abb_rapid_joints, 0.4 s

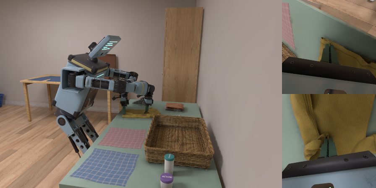R joints 109 0 -99 55 -86 83 -143, 564 11 30, -9 -1 -100, -32 95 2, 3. L joints 104 23 -104 120 52 -52 116, 382 -54 26, 17 -52 -84, -8 84 -53, 3. Torso joints 422. Base. Camera 785 -1638 622, -16 95 -25, 99 17 1
T_ROB_R: MoveAbsJ [109.1,-0.2,-99.1,55.5,-85.6,82.5,-143.1], vmax, fine, tool0;
T_ROB_R: g_MoveTo 2.5;
T_ROB_L: MoveAbsJ [103.5,22.8,-103.7,119.9,52.2,-51.9,115.5], vmax, fine, tool0;
T_ROB_L: g_MoveTo 2.6;
Set_torso [421.8];
Set_base [0.0,0.0,0.0];

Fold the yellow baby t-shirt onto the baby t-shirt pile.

T_ROB_R: MoveAbsJ [109.1,-0.3,-99.1,55.2,-85.7,82.5,-143.2], vmax, fine, tool0;
T_ROB_R: g_MoveTo 8.5;
T_ROB_L: MoveAbsJ [103.5,22.8,-103.7,119.8,52.2,-51.9,115.5], vmax, fine, tool0;
T_ROB_L: g_MoveTo 17.6;
